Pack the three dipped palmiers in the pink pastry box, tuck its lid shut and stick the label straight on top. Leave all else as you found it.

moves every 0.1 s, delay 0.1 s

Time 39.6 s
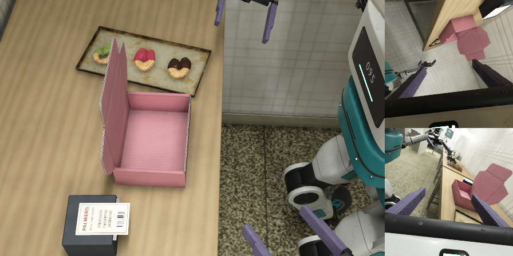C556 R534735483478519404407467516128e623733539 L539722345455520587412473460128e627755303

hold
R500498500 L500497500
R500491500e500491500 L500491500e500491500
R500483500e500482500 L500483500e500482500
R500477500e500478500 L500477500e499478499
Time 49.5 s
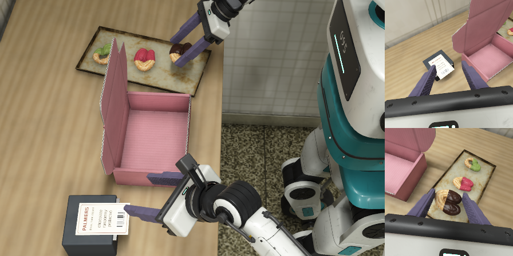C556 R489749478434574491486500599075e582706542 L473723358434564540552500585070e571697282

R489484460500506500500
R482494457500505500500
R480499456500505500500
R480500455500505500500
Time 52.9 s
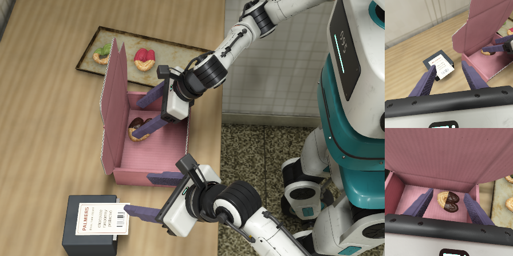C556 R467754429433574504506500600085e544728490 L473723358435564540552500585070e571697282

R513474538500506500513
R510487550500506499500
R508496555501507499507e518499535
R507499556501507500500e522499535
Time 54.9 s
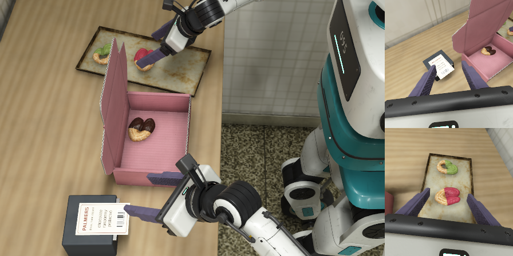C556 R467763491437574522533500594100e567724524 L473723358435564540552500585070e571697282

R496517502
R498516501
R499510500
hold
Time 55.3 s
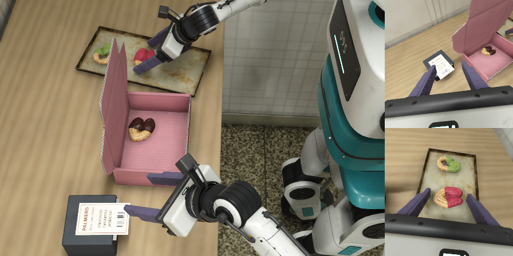C556 R465770492437574521532500595100e567725523 L473723358435564540552500585070e571697282

hold
R500499500500500500496
hold
hold
hold
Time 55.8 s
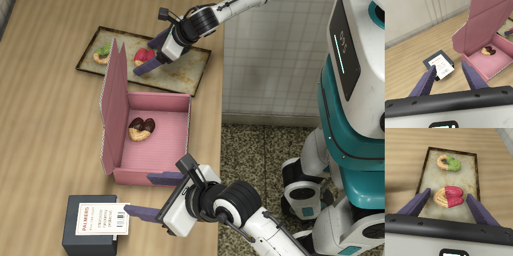C556 R465770492437574521532500595096e567725523 L473723358435564540552500585070e571697282

R500500500500500500496
hold
R500500500500500500496
hold
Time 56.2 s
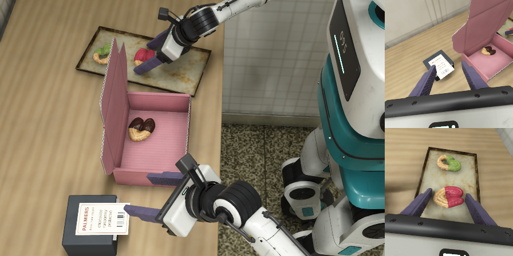C556 R465770492437574521532500595088e567725523 L473723358435564540552500585070e571697282

R500500500500500500496
hold
R500500500500500500496
hold
hold
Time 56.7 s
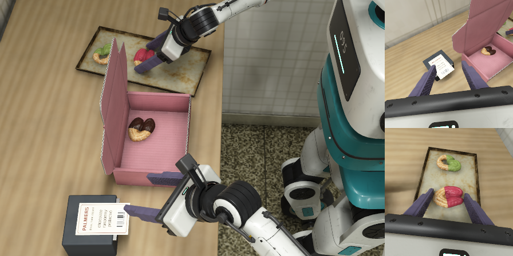C556 R465770492437574521532500595084e567725523 L473723358435564540552500585070e571697282

hold
R503483499
R507465497500498500500e499492506
R514457491500494500500
R519458482500490500500 L500500500
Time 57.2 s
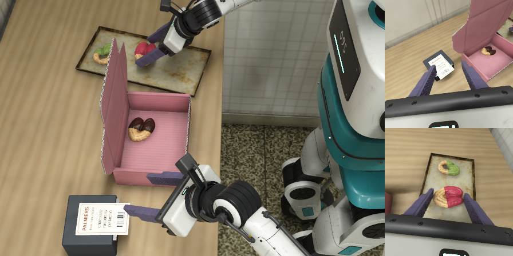C556 R469757489435574518528500596084e567722526 L473723358435564540552500585070e571696282

R521464470500486500500
R520472460500484499500
R513483452500485499500
R505492447500486500500
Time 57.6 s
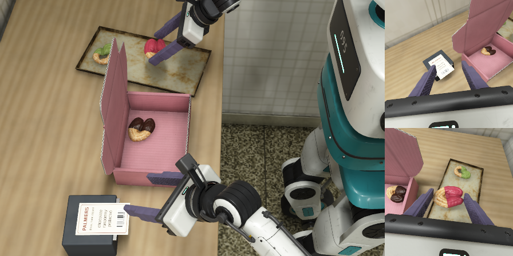C556 R477745473433574504506500600084e565719527 L473723358435564540552500585070e571696282

R501498444500487500500e479513474
R500500444500488500500e478514470
R499501444499488500500e479511470
R499501445499488500500
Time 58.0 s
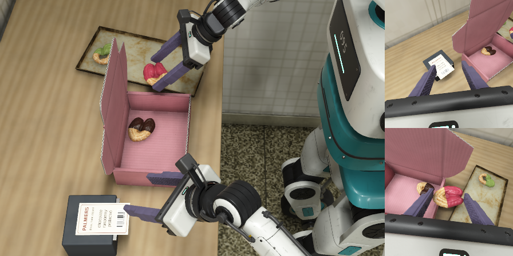C556 R476744449434574492488500599084e555724514 L473723358434564540552500586070e571697282

R500500445500488500500
R500500445500489500500
R500500445499489500500
R500500446499488500500e485503467
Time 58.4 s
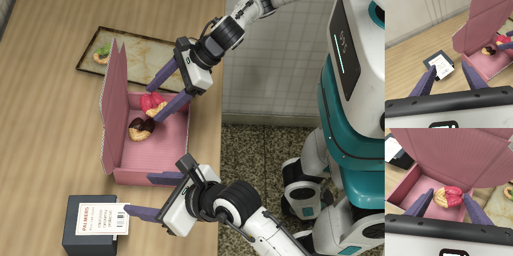C556 R476745424436575481471500596084e546725501 L473723358434564539552500586070e571697282

R500500451499489500500
R501500460500492501500
R500499477500495501500
hold
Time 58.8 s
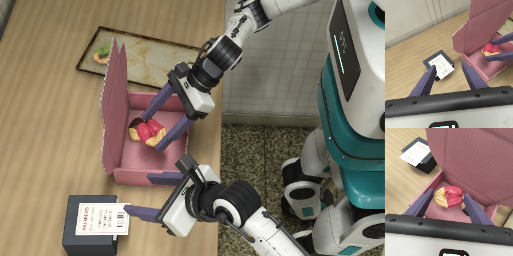C556 R476745408439574473459499591084e541725490 L473723358434564540552500586070e571697282

hold
hold
R497513500
R493527500
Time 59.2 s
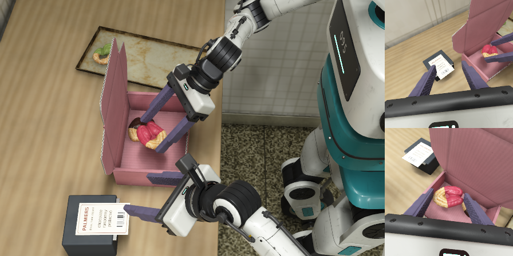C556 R476747407439574473459500591084e542726490 L473723358434564540552500585070e571697282

R491535500
R491536499
R493532498e510510498
R495526498
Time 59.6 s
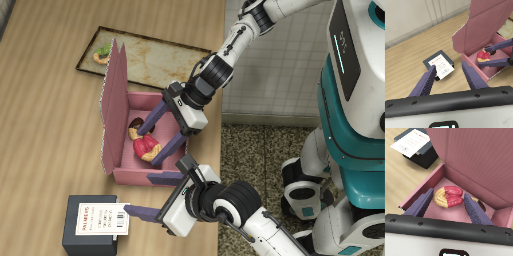C556 R472762407439574473459500591084e545730490 L473723358435564540552500585070e571697282

R498521497
R499517497500500500510
R500510498
hold
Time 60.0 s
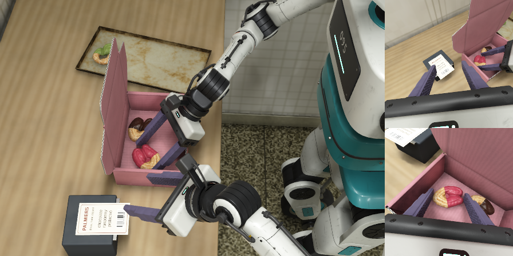C556 R471769406439574473459500591084e547732489 L473723358435564540552500585070e571697282

hold
hold
hold
R505483501
R510465503
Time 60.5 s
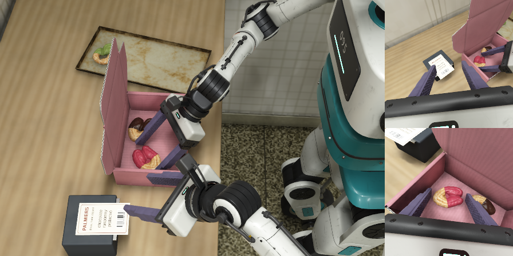C556 R472769406439575473459500591094e547731490 L473723358435564540552500585070e571697282

R513455506500501500500
R514454511500502499503e492491503
R511461525500506498500
R507473540500510498505
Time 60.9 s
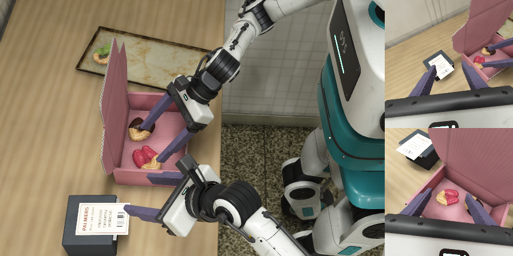C556 R477749410439574473461500592094e544727493 L473723358435564540552500585070e571697282

R503487551500513497500
R500496556500514497508
R499500557501515497500e514498526
R499501557501515497503e515498524
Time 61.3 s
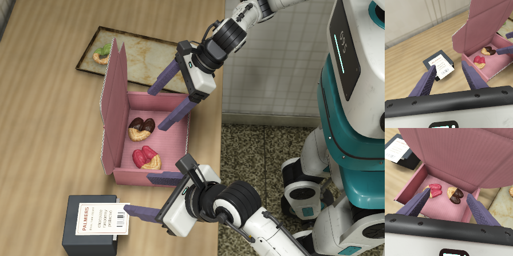C556 R478744432437576485479502598102e548725505 L473723358435564540552500585070e571697282

R499501557500515497500e515496525
R499500557500515497503e515494526
R499499557501514497500e515493524
R500500556501514497503
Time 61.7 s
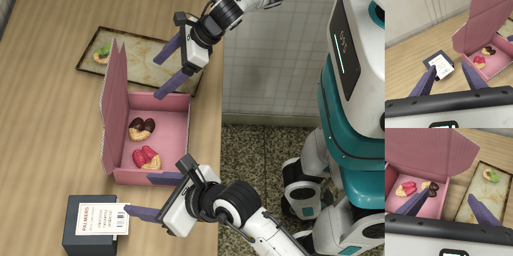C556 R478744457439579499501502600108e556723516 L473723358435564540552500585070e571696282

R500500556501515497500
R500501556500515497503
R498500556500515498500
R495501554501515498500
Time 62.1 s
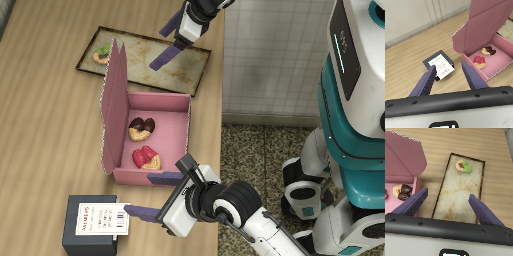C556 R478744482444582512523502597114e562718526 L473723358435564540552500585070e571696282

R483506545500516497500e497497501
R469510533500516497500e482503486
R458514515500514498500
R453515500500512498500
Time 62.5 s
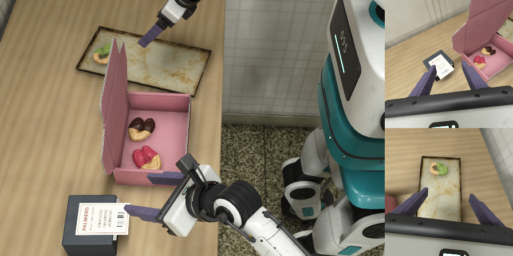C556 R469747499451584524545501589114e556718522 L473723358434564540552500585070e571697282

R451516493500510499500
R451515492500509500500
R455514492500508500500
R463511493500507500500
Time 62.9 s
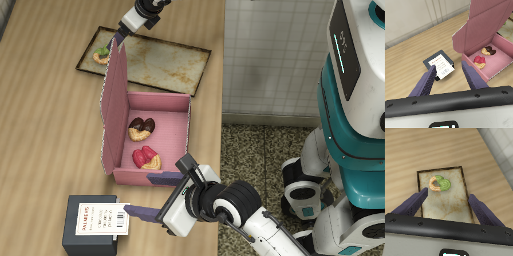C556 R448754498458586531559500581114e540715505 L473723358434564539552500586070e571697282

R478506495500504501500
hold
hold
hold
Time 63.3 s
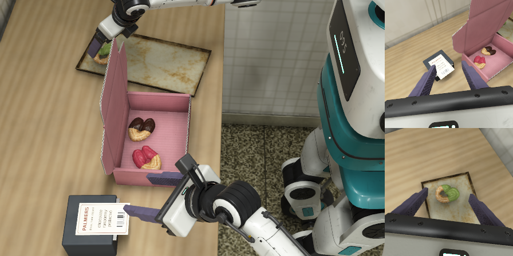C556 R440757496460586533563500577114e536713500 L473723359434564540552500585070e571697282

R499500499
hold
R496505502500500500488
R490516507
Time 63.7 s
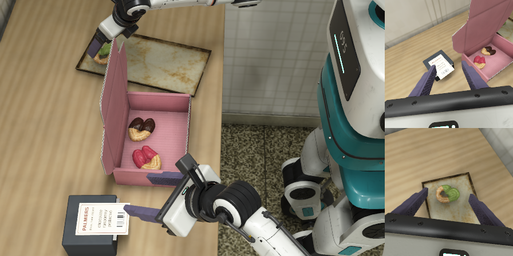C556 R439757497460586533563500578114e536713500 L473723358434564540552500585070e571697282

R489522509500500500486
R492522506
R496519503
R498517501
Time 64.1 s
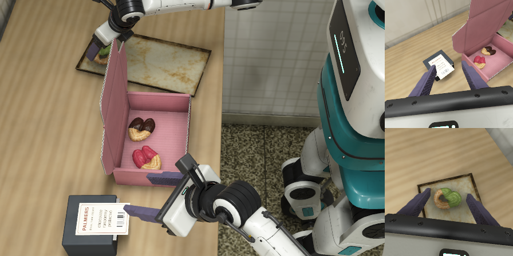C556 R436767500460586533563500578100e535714498 L473723358435564540552500585070e571697282

R498513501
hold
R500501500
hold
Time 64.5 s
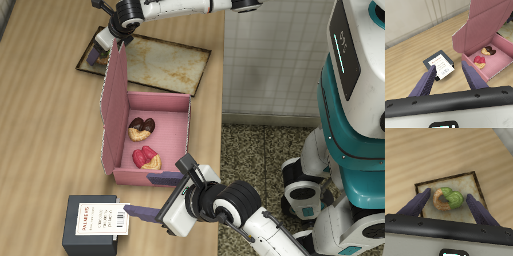C556 R435770500460586533563500578100e535714497 L473723358435564540552500585070e571697282

hold
R500500500500500500496
hold
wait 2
R500500500500500500496
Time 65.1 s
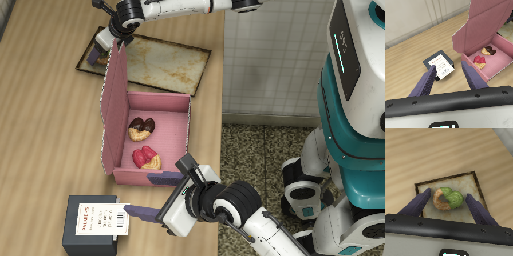C556 R435770500460586533563500578096e535714497 L473723358435564540552500585070e571697282

hold
R500500500500500500496
hold
R500500500500500500496
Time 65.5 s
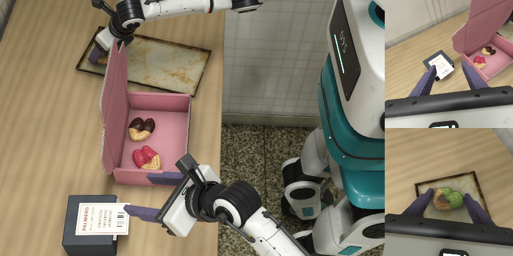C556 R435770500460586533563500578088e535714497 L473723358435564540552500585070e571697282

hold
R500500500500500500496
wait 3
R503484504
R509468506
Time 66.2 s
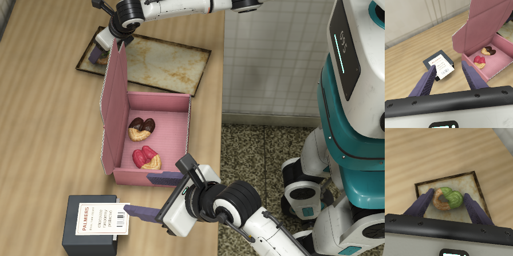C556 R436770500460586533563500578084e535714498 L473723358435564540552500585070e571697282

R520464504500498499500
R532469500500496499500
R541476495500495500500
R546482492500495499500e526512525
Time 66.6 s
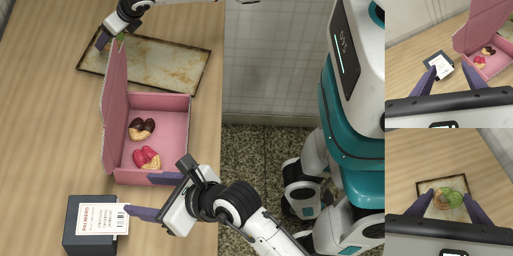C556 R446755501458585531560500580084e543716510 L473723358435564540552500585070e571697282

R547486491500494498500
R547487490500494499500
R546488486500493499500
R543489479500492499500
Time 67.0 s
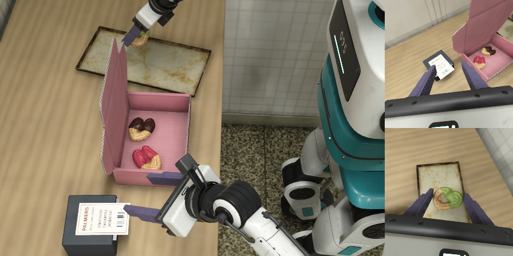C556 R466748496455585527552500586084e554719520 L473723358435564540552500585070e571697282

R532492467500492499500
R520496457500491498500
R511499450500490498500e486509477
R505500447499490499500
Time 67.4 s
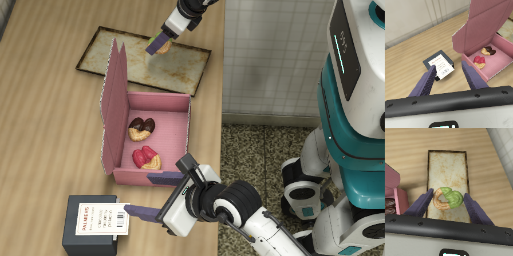C556 R479745481453586521540499592084e553722516 L473723358435564540552500585070e571697282

R503500447499490500500
R504500448500490500500
R504500447500490500500
R504501447499490500500
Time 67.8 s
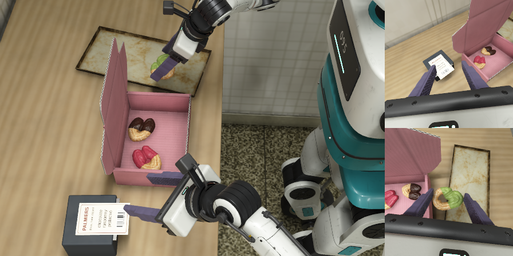C556 R480745458450586514526499597084e545723504 L473723358435564540552500585070e571697282

R504501448499490500500e488504468
R504500449499490500500e489503468
R503500455500491500500e490501472
R502500463500493501500
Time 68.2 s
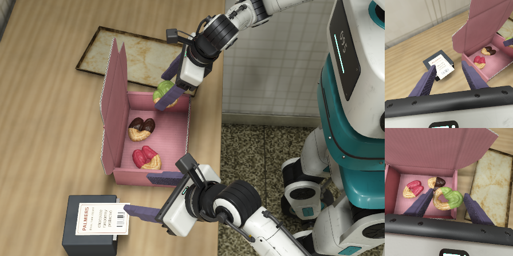C556 R482745435449586506511500599084e540724490 L473723358434564540552500586070e571697282

R502500479
R501500493499499500500
hold
R500500501
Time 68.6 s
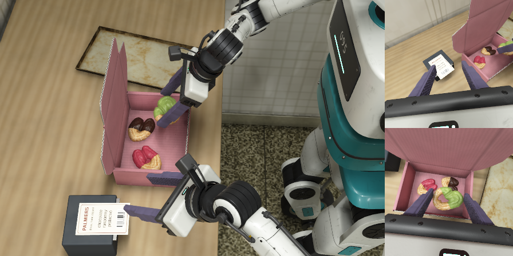C556 R482745427448586503507500600084e539724487 L473723358435564540552500585070e571697282

hold
hold
R500513500
R499527500
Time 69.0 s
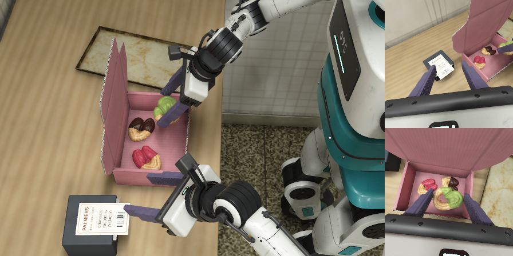C556 R482747428449586503507500600084e540725487 L473723358434564540552500585070e571697282

R498535500
R499537500
R499532500
R499526500
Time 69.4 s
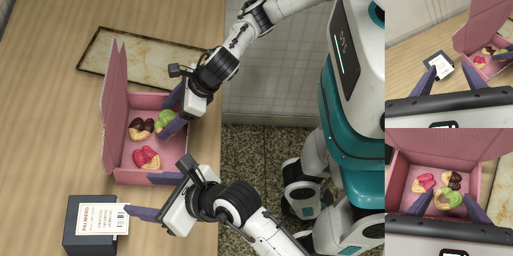C556 R482762428449586504507500600084e545729490 L473723358435564540552500585070e571697282

R499521500
R499517500500500500510
R499509500
R500503500
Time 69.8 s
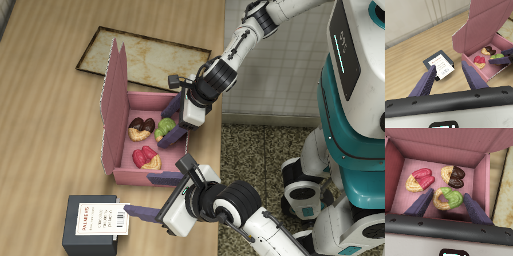C556 R481770428449586504507500600085e547731491 L473723358435564540552500585070e571697282

hold
hold
hold
R502483500e497498498
R503465500e492494496
